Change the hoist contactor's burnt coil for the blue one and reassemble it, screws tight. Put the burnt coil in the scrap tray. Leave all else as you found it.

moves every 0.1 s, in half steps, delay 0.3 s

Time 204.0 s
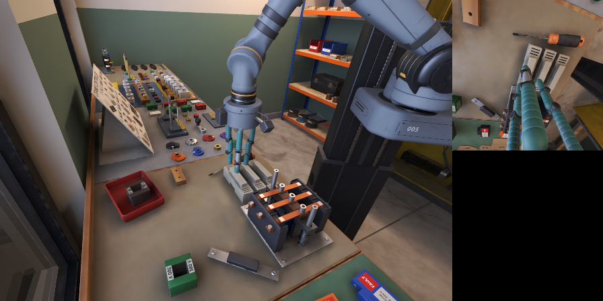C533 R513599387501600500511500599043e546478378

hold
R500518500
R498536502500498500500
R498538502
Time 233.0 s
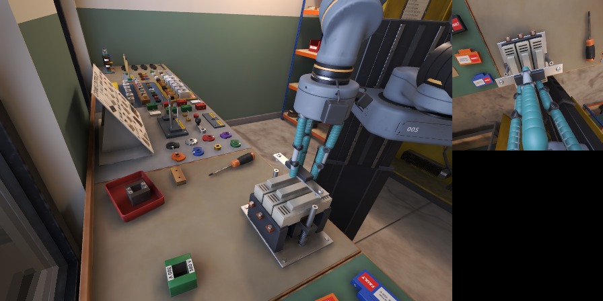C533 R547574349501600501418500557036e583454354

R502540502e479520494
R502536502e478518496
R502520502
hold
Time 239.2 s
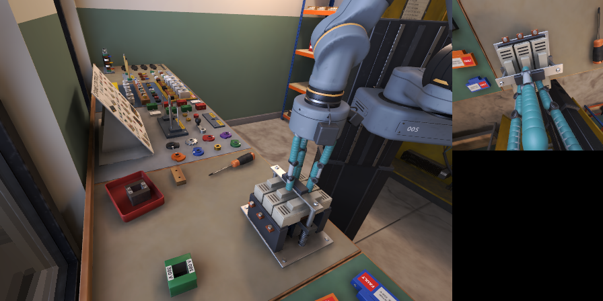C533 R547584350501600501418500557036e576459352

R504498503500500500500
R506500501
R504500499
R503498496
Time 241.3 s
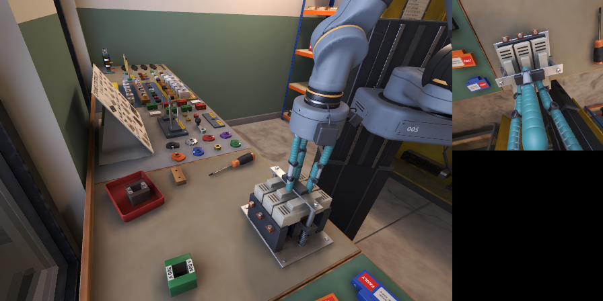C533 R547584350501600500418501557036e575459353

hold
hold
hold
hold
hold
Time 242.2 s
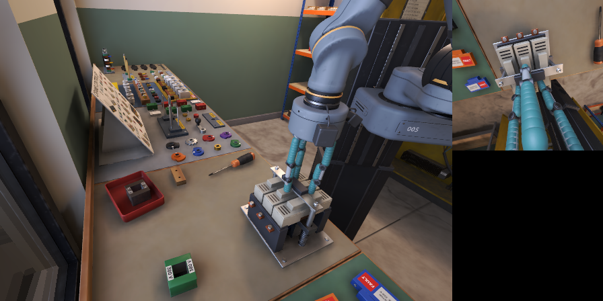C533 R547584350502600501418501557049e575460352

R500494500
R498502500500500500500
hold
hold
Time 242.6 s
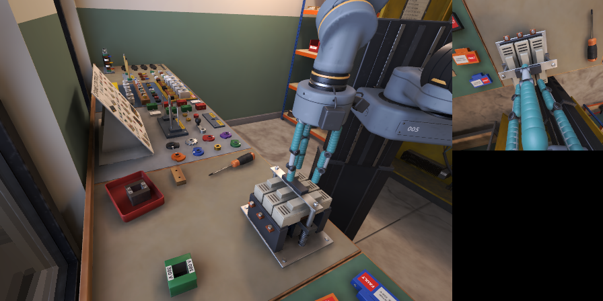C533 R547577350501600501418500557048e581456353

B502502495
B509507482
B519513464
B527519448
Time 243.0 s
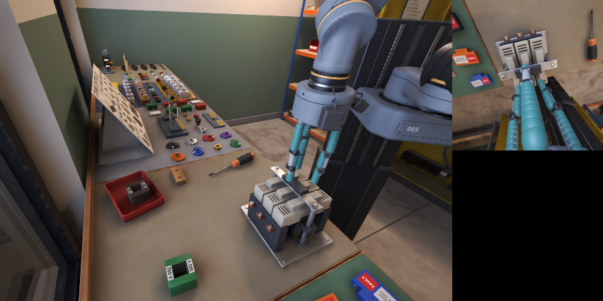C533 R547577350501600501418500557049e581456353

B530524440
B529525440
B525523447
B517518461
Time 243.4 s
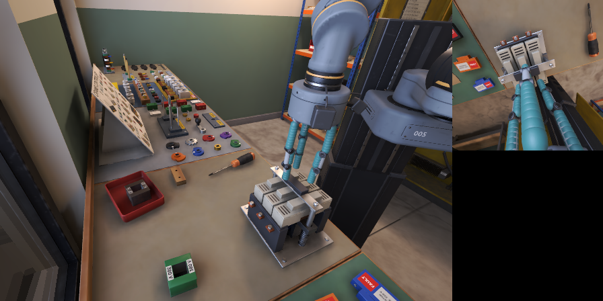C533 R545577351501600501425501566049e580456350

B508509480
hold
hold
hold
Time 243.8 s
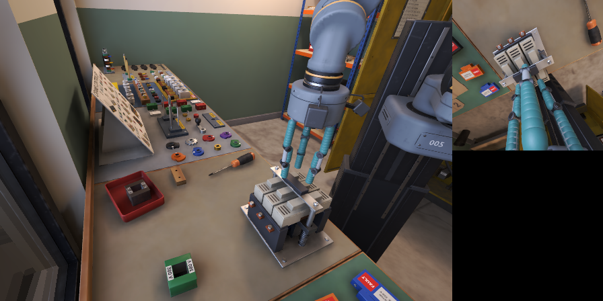C533 R545577351501600501435500576049e579456346

hold
hold
hold
hold
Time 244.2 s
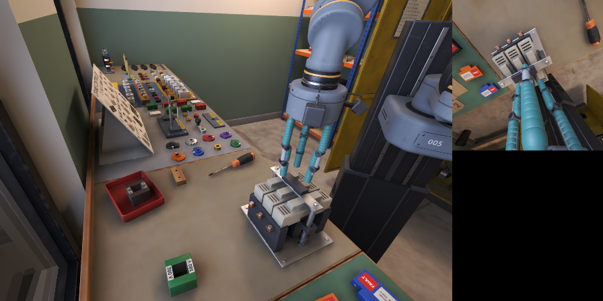C533 R545577352501600500435500576049e579456346

R499494510498512502500
R500492520495528507503
R498500538489552511500
R495510557483574516504
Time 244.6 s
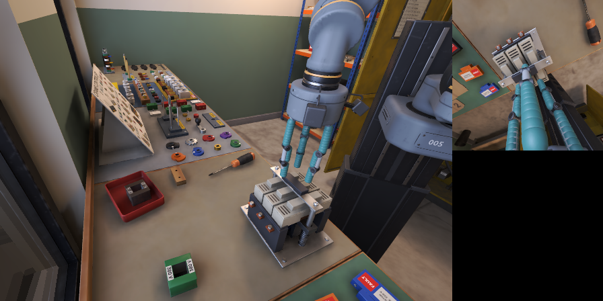C533 R545577352501600500436500576048e579456346

R494516567477584516500e507508558
R496520569473586515500e508516562
R496520567471586511500
R496520567467586509503
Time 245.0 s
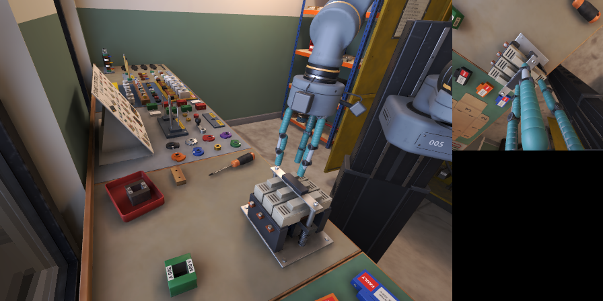C533 R544577361491599493474505596053e581455353

R494520569464586505500
R494520569460584504500
R494520569456582502500
R496520567454580500503
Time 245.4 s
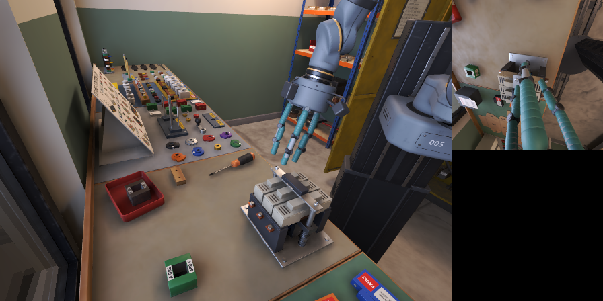C533 R543582376474595481534528590056e582459368

R496518567451576496500
R496518567447574495500
R494520567445572491500
R496520567441570489503
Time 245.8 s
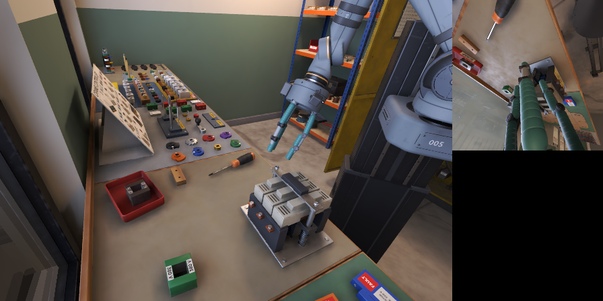C533 R542586390459586470576550541059e582467389

R496518567439568488500
R496518567437566488500
R496518567434562486500
R496518567432558484504
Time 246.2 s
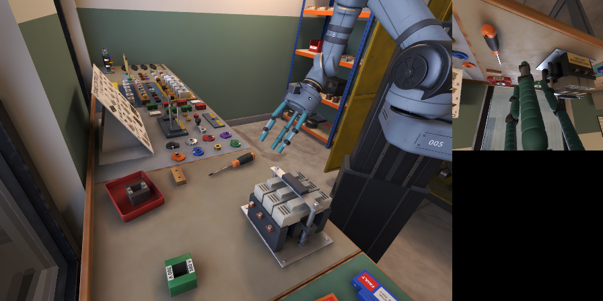C533 R541590405446575461584547474062e584477413

R496518567428554481500
R498520566428550481500
R498524562432544480500
R497530555440538481500
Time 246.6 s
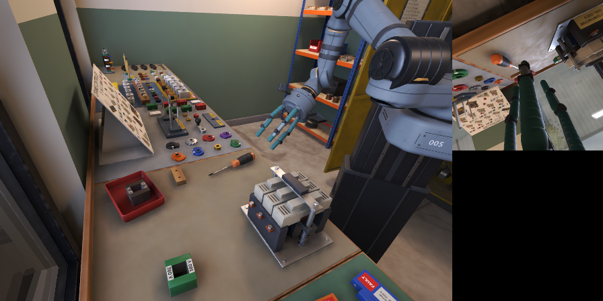C533 R540594419435560453565511424066e588491436

R498542538455526486500
R498550524471518491500
R499548512487510495500
R500538504498504498500
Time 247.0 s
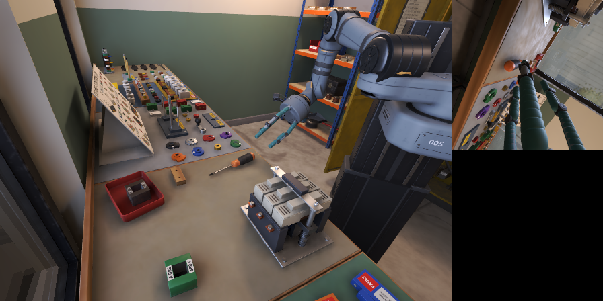C533 R539600432427545448538464415066e593507454

R500522500
hold
R500502500
hold
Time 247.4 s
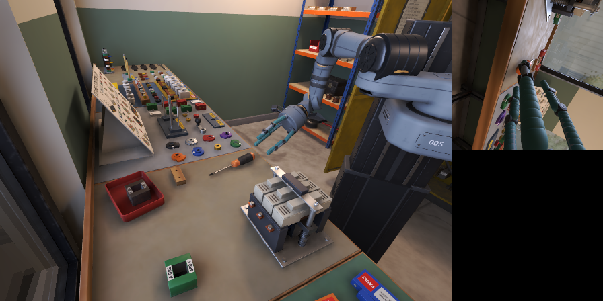C533 R539609434426542447533454417066e594520459

R498502498500500500497
R491504493497500506500
R481508488491500513495
R468514481486500519500
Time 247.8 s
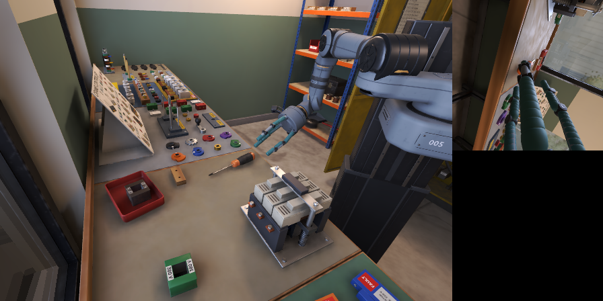C533 R539609434426542448532455417066e594521459

R459518474482498526494
R457518470482500528500
R457518470482502524492
R455516468486502519500
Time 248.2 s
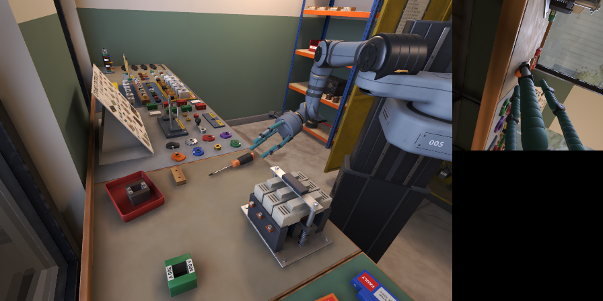C533 R534611430422529445538452421059e593529460

R455512468491500513500
R463510473495502509500
R474506482496502504500
R487504491498502502500
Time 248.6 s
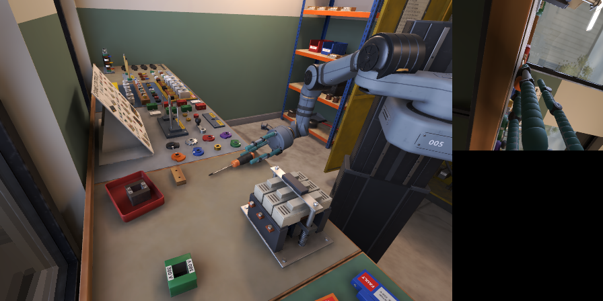C533 R525615424419509442547450427048e587549456

hold
hold
hold
hold
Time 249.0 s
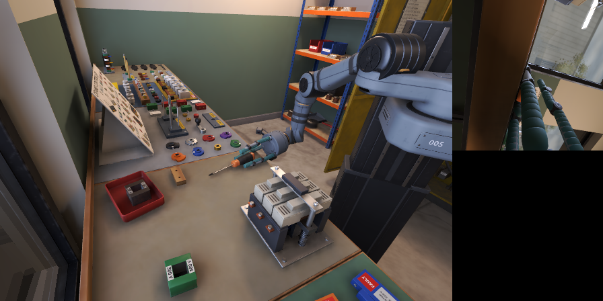C533 R520616420419505442548450428048e583555452

R500500500500500500472
hold
hold
hold
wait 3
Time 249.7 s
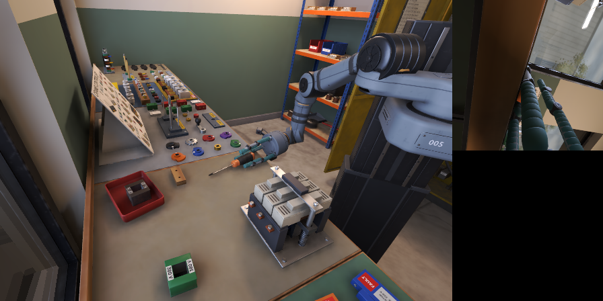C533 R520616420419505442548450428046e583555452

hold
hold
hold
R500486500
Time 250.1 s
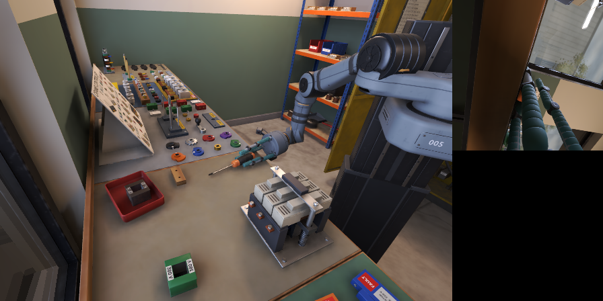C533 R520616420419505442548450428038e583555452

R500468500502500502500
R501444494513498505500
R503426486525496510500
R508428473546494518500
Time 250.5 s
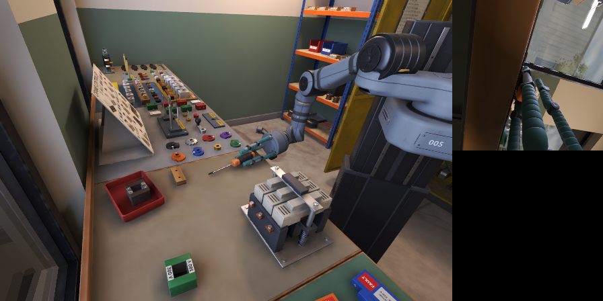C533 R520614421418506442548450427038e583553453

R511442463565490526500
R514454457575484531500
R514458453581478533500
R514460453583474532500
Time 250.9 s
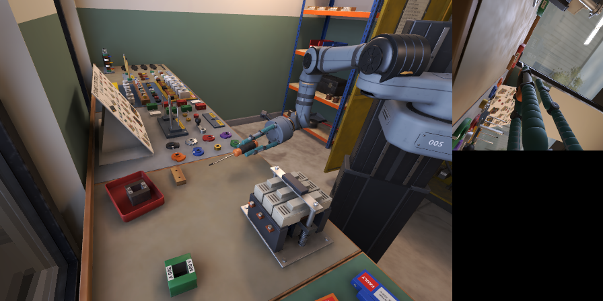C533 R521601417419514444552475418038e582534454

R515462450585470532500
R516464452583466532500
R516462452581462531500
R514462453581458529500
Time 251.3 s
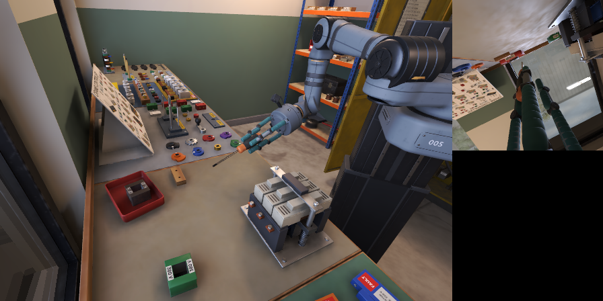C533 R524592407422531445563537432038e582513444

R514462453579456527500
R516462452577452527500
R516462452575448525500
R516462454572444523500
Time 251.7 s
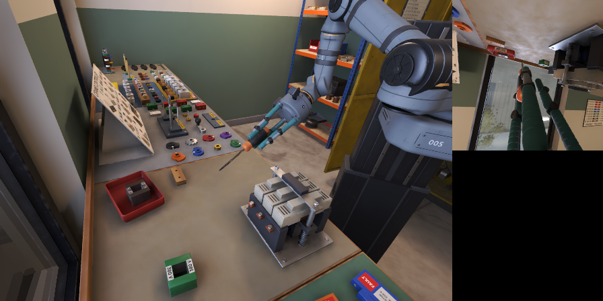C533 R527584396429549449562577487036e582492427

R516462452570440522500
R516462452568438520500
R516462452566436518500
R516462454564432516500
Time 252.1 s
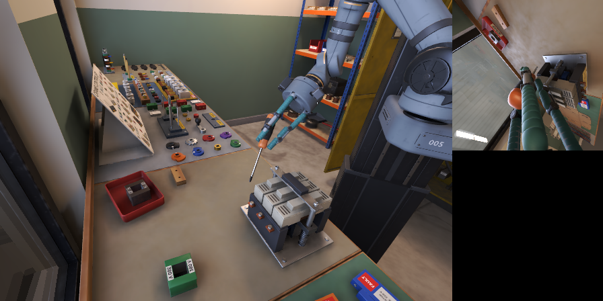C533 R531576386438564455539575553035e583474405

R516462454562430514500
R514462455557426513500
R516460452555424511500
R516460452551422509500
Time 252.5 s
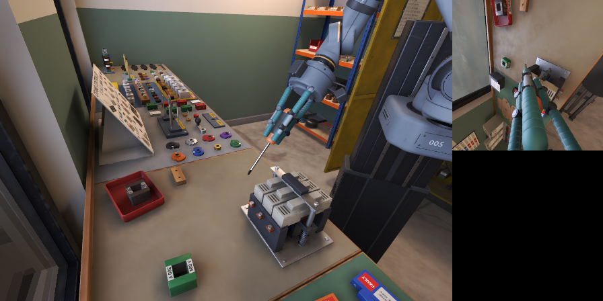C533 R535567376449577463495541591029e587461381

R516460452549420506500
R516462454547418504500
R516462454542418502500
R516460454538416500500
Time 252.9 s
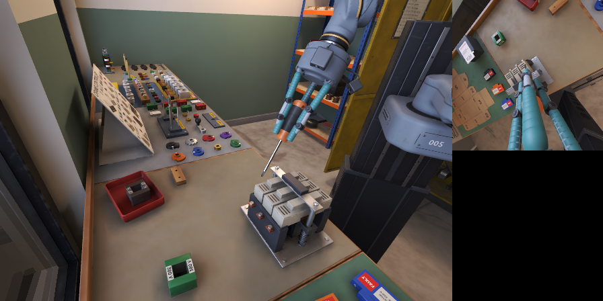C533 R538559366462588471441501581029e594453360

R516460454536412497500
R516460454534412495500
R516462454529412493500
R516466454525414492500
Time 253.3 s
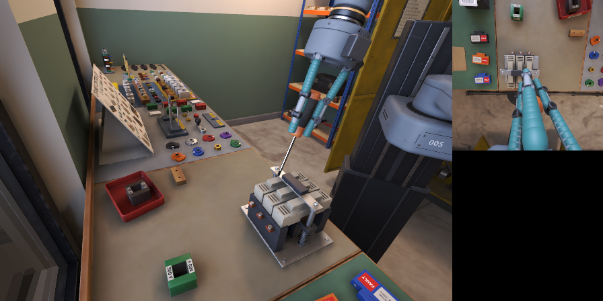C533 R542551356476595481406482528029e602450347

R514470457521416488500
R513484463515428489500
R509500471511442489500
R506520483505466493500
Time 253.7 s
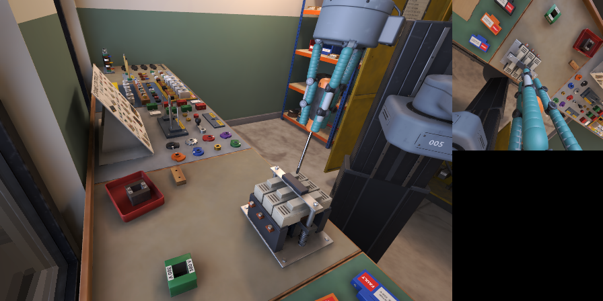C533 R545543346491599492409488461029e606449340

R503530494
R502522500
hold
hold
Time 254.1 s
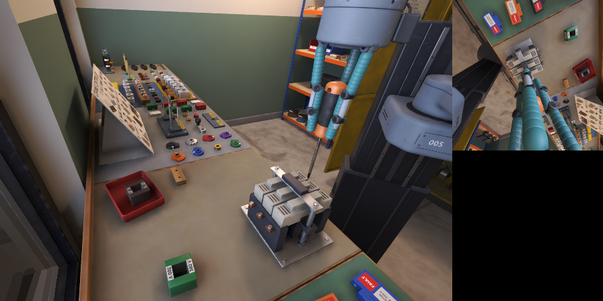C533 R547544341499600497428498431029e603450338

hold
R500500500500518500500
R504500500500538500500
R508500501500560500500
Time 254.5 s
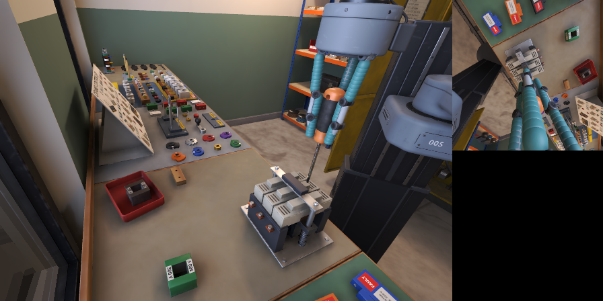C533 R547546341499600497428497431029e602450338

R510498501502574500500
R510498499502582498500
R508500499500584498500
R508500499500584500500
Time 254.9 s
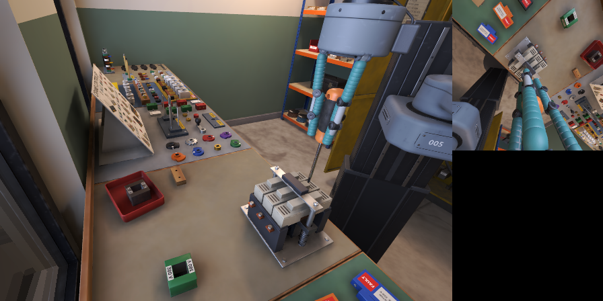C533 R548546341498600497409497459029e604450338

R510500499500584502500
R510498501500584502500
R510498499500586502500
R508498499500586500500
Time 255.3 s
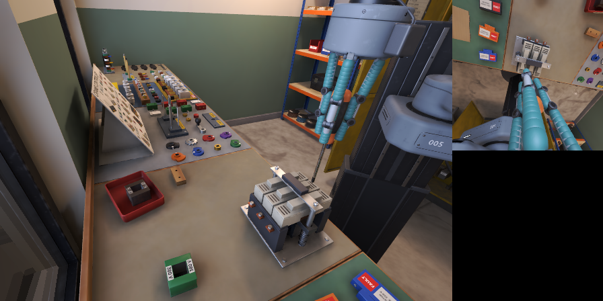C533 R550546341498600500402498519029e606450337

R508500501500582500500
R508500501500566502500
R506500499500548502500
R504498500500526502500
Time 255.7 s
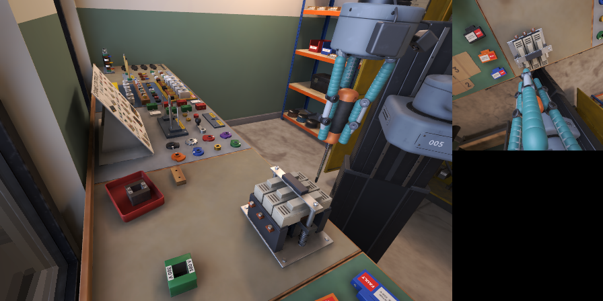C533 R552546341498600502432497573029e608450337

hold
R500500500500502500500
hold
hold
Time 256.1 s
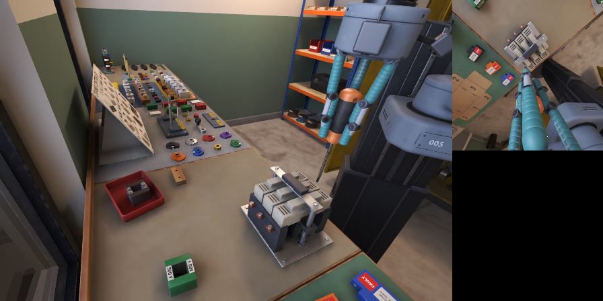C533 R553546341497600503457496590029e610450336

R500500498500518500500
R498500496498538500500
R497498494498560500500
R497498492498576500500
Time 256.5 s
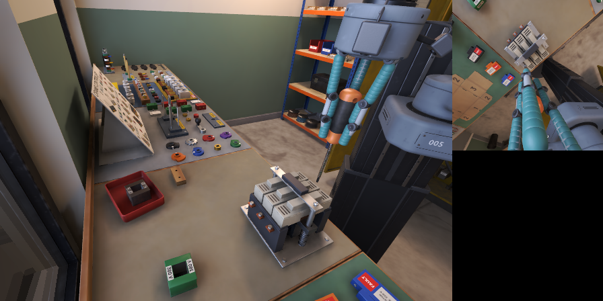C533 R553546341497600503458496591029e610450336

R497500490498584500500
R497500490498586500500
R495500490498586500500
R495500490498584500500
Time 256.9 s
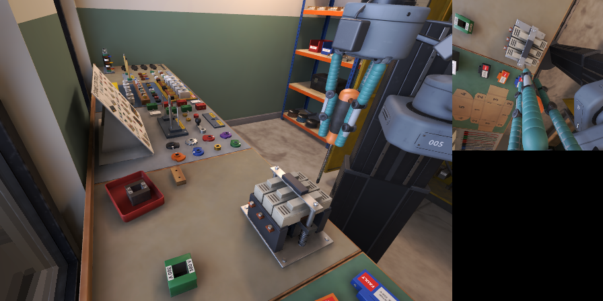C533 R553546340499600503505497600029e609450336

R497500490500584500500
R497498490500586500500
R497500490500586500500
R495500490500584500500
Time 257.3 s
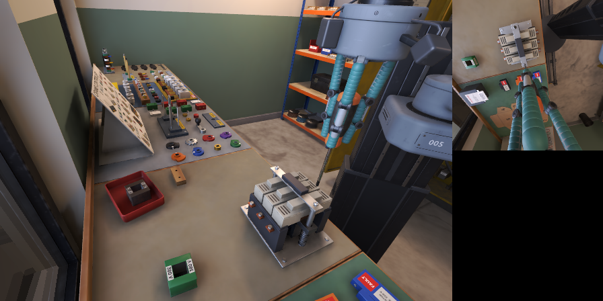C533 R552546338501600502563498578029e606451335

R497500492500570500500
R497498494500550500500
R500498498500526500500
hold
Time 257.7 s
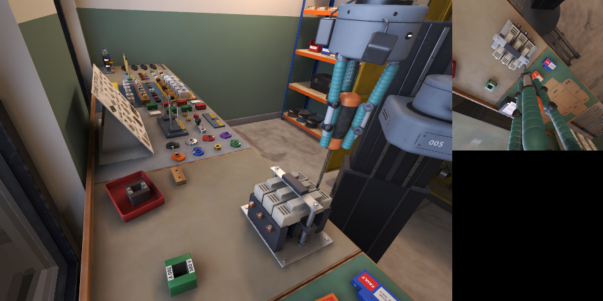C533 R551546336503600502596497527029e604451335

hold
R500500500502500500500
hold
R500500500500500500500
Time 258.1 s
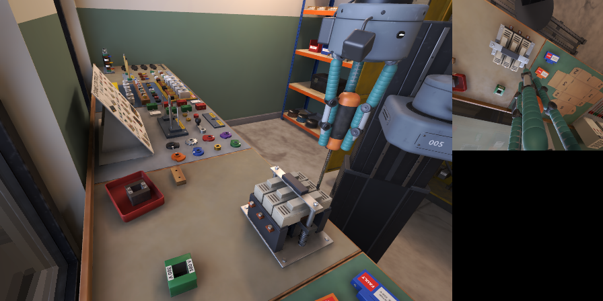C533 R551545335503600501599497510029e604452335

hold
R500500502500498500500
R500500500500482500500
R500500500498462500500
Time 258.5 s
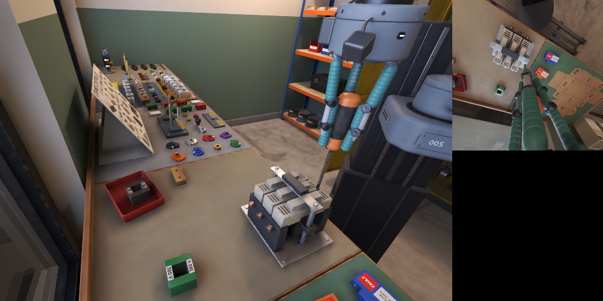C533 R551546335503600502599497510029e604452335

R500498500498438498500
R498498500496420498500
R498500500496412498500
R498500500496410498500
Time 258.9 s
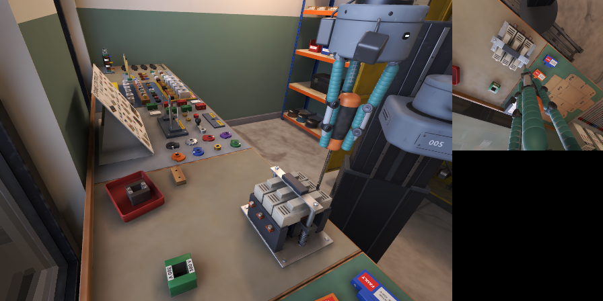C533 R551546335503600502597497524029e604451335

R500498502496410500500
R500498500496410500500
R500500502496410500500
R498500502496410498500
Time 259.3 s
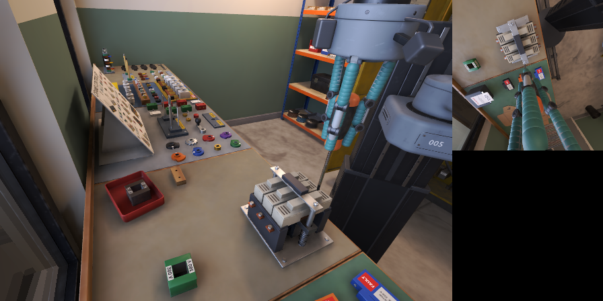C533 R550545335503600500558498581029e603451335

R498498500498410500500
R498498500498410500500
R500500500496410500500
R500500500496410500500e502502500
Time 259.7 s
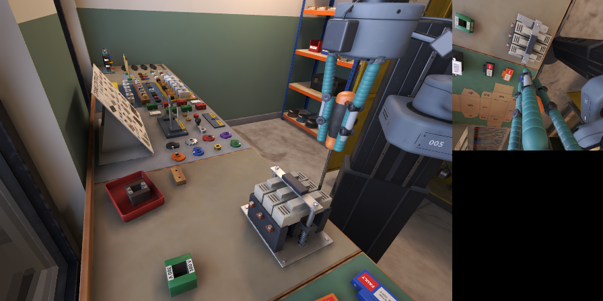C533 R550545336503600499496501600029e603450336

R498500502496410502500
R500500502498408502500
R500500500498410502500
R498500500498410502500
